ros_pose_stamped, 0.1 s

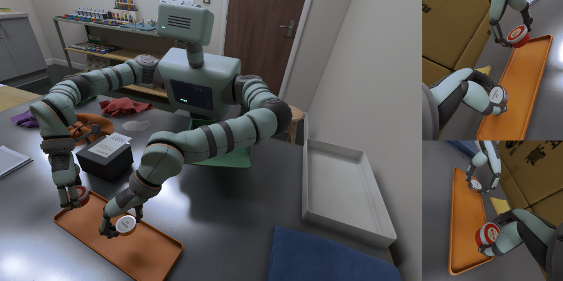R 712 -42 75, 2 1 -100, 76 65 2, 41, tips 13 12 104, 18 66 105, 4 65 105. L 723 110 69, 2 -1 -100, -82 57 -3, 38, tips 13 -12 105, 18 -63 105, 3 -62 105. Base. Camera 904 359 509, -76 -26 -59, -37 93 7
right_pose: {position: {x: 0.7121, y: -0.0417, z: 0.0753}, orientation: {x: 0.419, y: 0.908, z: 0.010, w: 0.006}}
right_gripper: {position: 0.0407}
right_thumb: {thumb_x: 0.0129, thumb_y: 0.0120, thumb_z: 0.1043}
right_index: {index_x: 0.0180, index_y: 0.0655, index_z: 0.1054}
right_middle: {middle_x: 0.0036, middle_y: 0.0650, middle_z: 0.1055}
left_pose: {position: {x: 0.7226, y: 0.1103, z: 0.0687}, orientation: {x: -0.464, y: 0.886, z: -0.011, w: 0.007}}
left_gripper: {position: 0.0375}
left_thumb: {thumb_x: 0.0131, thumb_y: -0.0121, thumb_z: 0.1047}
left_index: {index_x: 0.0183, index_y: -0.0628, index_z: 0.1053}
left_middle: {middle_x: 0.0030, middle_y: -0.0617, middle_z: 0.1051}
base: {forward: 0.0000, left: 0.0000, turn_left: 0.000}

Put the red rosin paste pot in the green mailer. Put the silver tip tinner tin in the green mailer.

right_pose: {position: {x: 0.6904, y: -0.0468, z: 0.1207}, orientation: {x: 0.413, y: 0.911, z: 0.010, w: 0.005}}
right_gripper: {position: 0.0258}
right_thumb: {thumb_x: 0.0138, thumb_y: 0.0259, thumb_z: 0.1023}
right_index: {index_x: 0.0172, index_y: 0.0559, index_z: 0.1042}
right_middle: {middle_x: 0.0041, middle_y: 0.0594, middle_z: 0.1044}
left_pose: {position: {x: 0.7033, y: 0.1092, z: 0.1121}, orientation: {x: -0.455, y: 0.891, z: -0.011, w: 0.007}}
left_gripper: {position: 0.0227}
left_thumb: {thumb_x: 0.0131, thumb_y: -0.0242, thumb_z: 0.1027}
left_index: {index_x: 0.0179, index_y: -0.0562, index_z: 0.1044}
left_middle: {middle_x: 0.0032, middle_y: -0.0574, middle_z: 0.1041}
base: {forward: 0.0000, left: -0.0001, turn_left: 0.000}
